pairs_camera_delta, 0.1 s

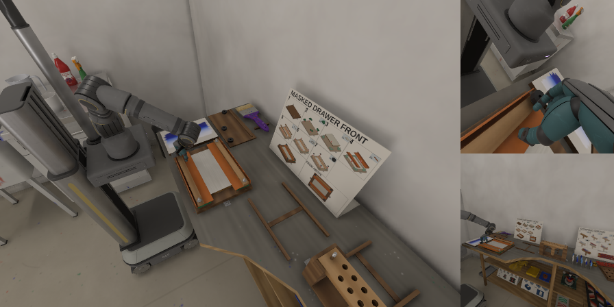R -207 12 908, 6 70 71, -66 -51 56, 21, tips 12 14 105, 12 59 104, 5 36 62. Base. Camera 703, -5 -71 -71

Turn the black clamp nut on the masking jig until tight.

position x=-30 y=+4 z=+0 rotation rx=+0.0 ry=-0.4 rz=-0.2 grip=+3 thumb thumb_x=+0 thumb_y=-1 thumb_z=+0 index index_x=+1 index_y=+5 index_z=+2 middle middle_x=+0 middle_y=+0 middle_z=+0 | base forward=+0 left=+0 turn_left=+0.0
